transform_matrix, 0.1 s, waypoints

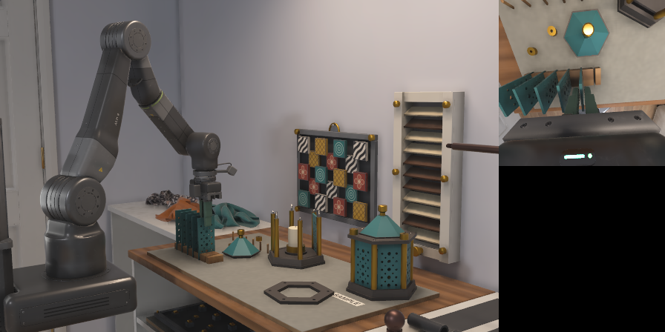R 467 77 944, 0 0 -100, 1 -100 0, 10. Base. Camera -364 -1486 1325, 53 84 -12, 85 -53 -1
matrix: 1.000 0.015 -0.001 0.467 0.015 -1.000 0.000 0.077 -0.001 0.000 -1.000 0.944; gripper: 0.010
base: 0.000 0.000 0.000

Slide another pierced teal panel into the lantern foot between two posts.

matrix: 1.000 0.015 0.004 0.467 0.015 -1.000 0.002 0.078 0.004 -0.002 -1.000 0.944; gripper: 0.000
